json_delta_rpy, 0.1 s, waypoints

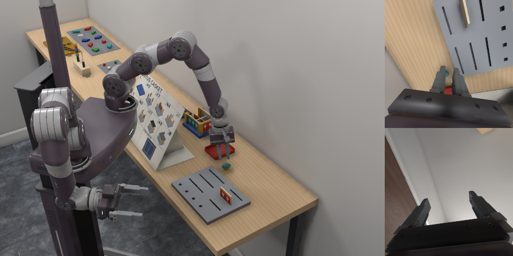R 370 -310 276, 97 24 -7, -24 97 6, 94. L 482 207 104, 11 0 -99, -93 -36 -10, 20. Base. Camera 864 -1217 1238, -28 78 -56, 95 32 -2

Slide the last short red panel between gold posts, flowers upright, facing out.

{"right": {"position": {"x": -0.5, "y": 0.5, "z": 0.3}, "rotation": {"roll": 0.0, "pitch": -0.1, "yaw": 0.5}}, "left": {"position": {"x": 29.2, "y": -85.1, "z": 0.0}, "rotation": {"roll": -1.3, "pitch": 4.4, "yaw": 16.7}}, "base": {"forward": -0.1, "left": 0.4, "turn_left": 0.0}}
